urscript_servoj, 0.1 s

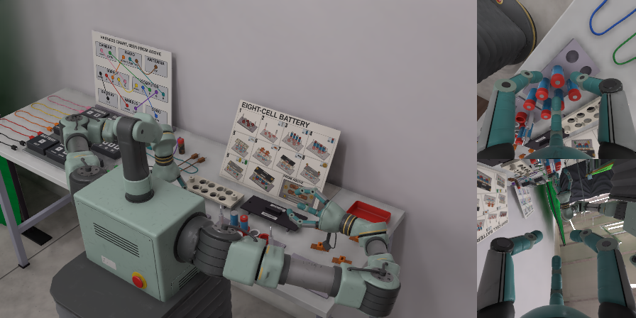R joints 63 66 -78 97 -24 70 12, 448 -187 230, 0 100 1, -71 -1 71, 51, tips 0 -34 146, 29 16 147, -29 17 147. L joints 83 60 -90 126 -129 106 106, 390 280 87, -1 0 -100, 27 96 0, 51, tips 0 33 146, 29 -17 147, -29 -17 146. Torso joints 343. Base. Camera -717 -860 1263, 67 51 -55, 59 -81 -3
servoj([1.0928, 1.1533, -1.3613, 1.7001, -0.4256, 1.2226, 0.2034]) # right
rq_move(163) # right
set_thumb([0.000, -0.034, 0.146]) # right
set_index([0.029, 0.016, 0.147]) # right
set_middle([-0.029, 0.017, 0.147]) # right
servoj([1.4546, 1.0542, -1.5761, 2.1918, -2.2560, 1.8427, 1.8576]) # left
rq_move(164) # left
set_thumb([0.000, 0.033, 0.146]) # left
set_index([0.029, -0.017, 0.147]) # left
set_middle([-0.029, -0.017, 0.146]) # left
set_torso([0.343])
set_base([0.000, 0.000, 0.0000])

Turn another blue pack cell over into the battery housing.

servoj([1.0927, 1.1500, -1.3615, 1.7052, -0.4233, 1.2126, 0.2076]) # right
set_middle([-0.029, 0.017, 0.146]) # right
servoj([1.4471, 1.0530, -1.5778, 2.1890, -2.2605, 1.8363, 1.8596]) # left
rq_move(166) # left
set_thumb([0.000, 0.031, 0.146]) # left
set_index([0.027, -0.016, 0.147]) # left
set_middle([-0.027, -0.016, 0.146]) # left
set_base([0.000, 0.000, -0.0002])
